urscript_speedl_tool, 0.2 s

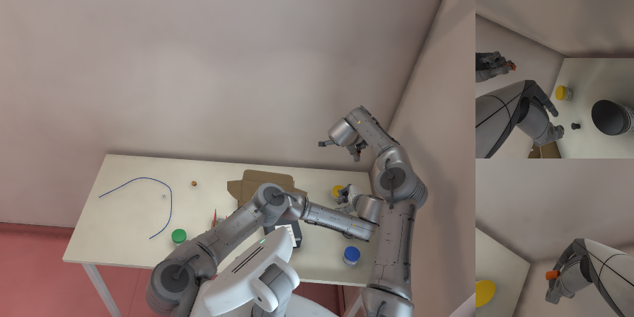R 475 1064 999, 45 88 -15, 36 -2 93, 4, tips 17 37 122, 19 66 124, 7 48 72, -11 45 64. L 398 1180 851, -46 86 21, -36 4 -93, 10, tips 15 -31 134, 17 -67 135, 7 -47 80, -11 -43 71. Base. Camera 2061, 1 74 68, 100 -2 0

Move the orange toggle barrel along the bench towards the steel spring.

speedl(in_tool([0.000, 0.000, 0.000, 0.00, 0.01, 0.00]), a=5) # right
rq_move(255) # right
set_thumb([0.000, 0.000, 0.000]) # right
set_index([0.000, 0.000, 0.000]) # right
set_middle([0.000, 0.000, 0.000]) # right
set_ring([0.000, 0.000, 0.000]) # right
speedl(in_tool([0.030, -0.043, 0.040, -0.06, 0.01, -0.12]), a=5) # left
rq_move(219) # left
set_thumb([0.001, 0.005, 0.001]) # left
set_index([-0.004, -0.013, 0.001]) # left
set_middle([0.000, 0.000, 0.000]) # left
set_ring([0.000, 0.000, 0.000]) # left
set_base([0.000, 0.000, 0.00])
